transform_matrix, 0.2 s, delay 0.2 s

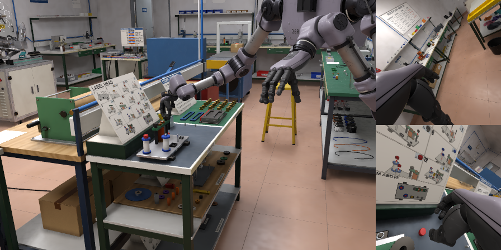R 348 -685 916, 0 -4 -100, 1 -100 4, 36, tips 15 21 124, 23 72 125, 5 72 125, -11 40 65, -27 37 59. L 438 230 1195, 13 16 -98, -99 11 -12, 96, tips 15 12 123, 26 -105 124, 5 -106 125, -16 -106 122, -40 -102 103. Base. Camera 1144 921 1424, -48 -83 -30, -86 51 -2
right matrix: 1.000 0.011 0.003 0.348 0.011 -0.999 -0.044 -0.685 0.003 0.045 -0.999 0.916; gripper: 0.036; thumb: 0.015 0.021 0.124; index: 0.023 0.072 0.125; middle: 0.005 0.072 0.125; ring: -0.011 0.040 0.065; little: -0.027 0.037 0.059
left matrix: -0.086 -0.987 0.133 0.438 -0.981 0.107 0.161 0.230 -0.173 -0.117 -0.978 1.195; gripper: 0.096; thumb: 0.015 0.012 0.123; index: 0.026 -0.105 0.124; middle: 0.005 -0.106 0.125; ring: -0.016 -0.106 0.122; little: -0.040 -0.102 0.103
base: 0.000 0.000 0.000

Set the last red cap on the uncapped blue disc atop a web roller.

right matrix: 1.000 0.007 0.004 0.341 0.008 -0.999 -0.045 -0.688 0.003 0.045 -0.999 0.886; index: 0.022 0.072 0.125; ring: -0.012 0.040 0.065; little: -0.027 0.038 0.059
left matrix: -0.086 -0.987 0.134 0.438 -0.981 0.107 0.161 0.231 -0.174 -0.117 -0.978 1.196
